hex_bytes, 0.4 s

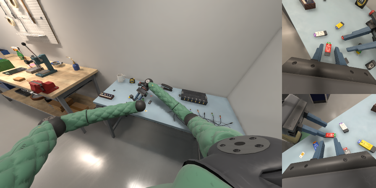R -44 627 681, -59 60 -54, -68 0 73, 31. L -82 634 622, -36 64 68, 88 0 47, 36. Camera 682, 0 63 78, 100 0 0

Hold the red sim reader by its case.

8077F77FB801800800B727E080082E801800800AB2
